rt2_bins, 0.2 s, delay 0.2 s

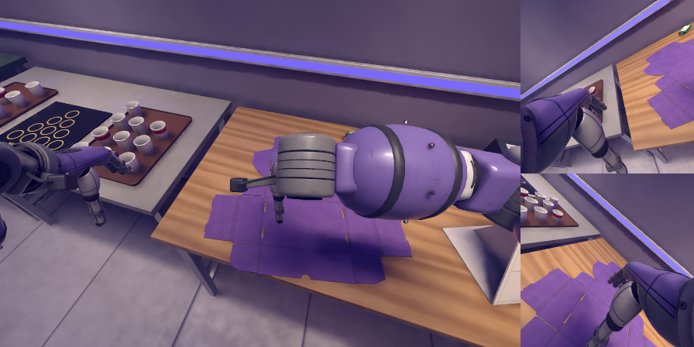R 419 -37 199, 0 0 -100, 100 0 0, 96, tips 15 -12 123, 21 106 124, 4 106 125, -13 107 122. L 393 283 236, 0 0 -100, -100 0 0, 96, tips 15 12 123, 21 -106 124, 4 -106 125, -13 -107 122. Base. Head 0 49. Camera 137 0 589, 65 0 -76, 0 -100 0

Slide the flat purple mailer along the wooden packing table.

0 127 128 108 128 129 128 0 128 128 128 128 128 128 128 128 128 128 128 128 128 128 109 128 128 128 0 128 128 128 128 128 128 128 128 128 128 128 128 128 128 128 128 128
